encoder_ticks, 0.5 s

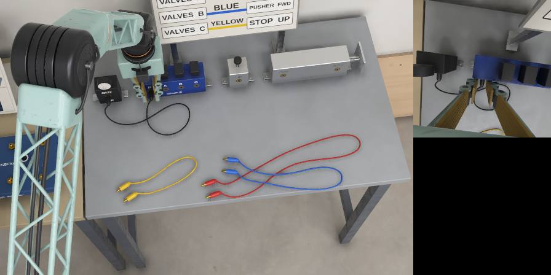R joints 18 47 95 0 38 -18, 824 -251 913, 0 0 -100, 0 -100 0, 25. Torso joints 161. Camera -59 -397 2426, 43 -1 -90, -11 -99 -4
2248,2588,3126,2050,2480,1845,25,161

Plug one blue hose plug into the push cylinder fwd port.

2249,2575,3133,2051,2485,1843,29,161
